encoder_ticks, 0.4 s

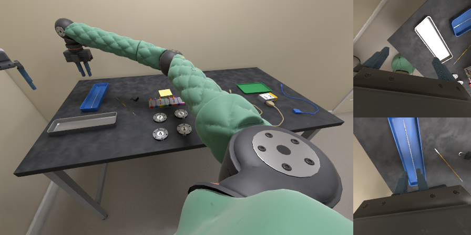R joints 88 35 -73 69 82 -103 73, 976 -301 161, 0 0 -100, -65 -76 0, 22. L joints 104 25 -89 93 -77 96 -112, 789 -10 249, 0 0 -100, 0 -100 0, 110. Torso joints 544. Camera 121 -66 492, 49 -57 -66, -76 -66 1
3048,2451,1213,2828,2986,873,2877,22,3237,2334,1036,3103,1172,3144,779,110,544

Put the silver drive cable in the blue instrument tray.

3048,2451,1214,2831,2987,872,2878,22,3237,2334,1036,3104,1172,3144,779,110,545
